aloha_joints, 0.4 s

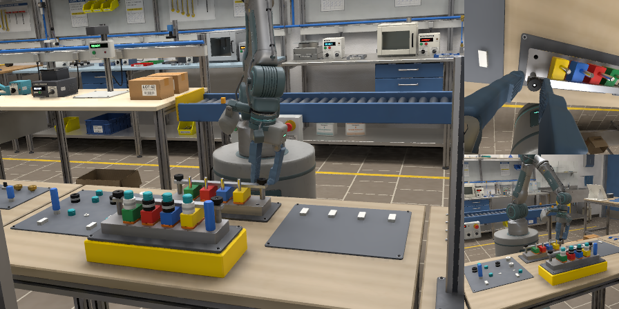R joints -12 17 124 -12 44 -144, 435 48 83, -5 -16 -99, -26 -95 16, 32. Torso joints 115. Base. Camera 1765 273 496, -95 -20 -25, -19 98 -6
[-0.205, 0.293, 2.162, -0.206, 0.773, -2.512, 0.36, 0.115, 0.000, 0.000, 0.000]

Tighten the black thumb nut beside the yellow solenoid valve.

[-0.205, 0.294, 2.161, -0.205, 0.775, -2.516, 0.15, 0.115, 0.000, 0.000, 0.000]
